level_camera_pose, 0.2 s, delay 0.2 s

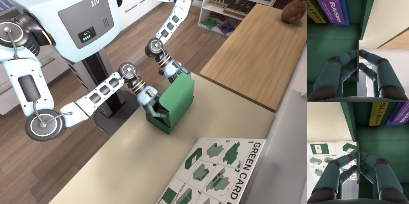R 13 557 285, 62 60 -51, 64 -2 77, 0, tips 19 -6 130, 19 7 131, -19 6 128, -19 -8 129. L 124 558 433, 65 59 -47, 58 1 82, 0, tips 19 8 129, 19 -5 130, -19 -5 129, -19 8 131. Base. Camera 1443, -4 85 53, 100 5 0
R503639321562560449564498577000t500500500i500500500m500500500r500500500 L531639358565559453558501582000t500500500i500500500m500500500r500500500 B500500500

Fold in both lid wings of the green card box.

R500644325571536439566497575000t500514493i500477486m500492495r500519490 L527644361577535447556502583000t500488494i500520488m500513493r500476487
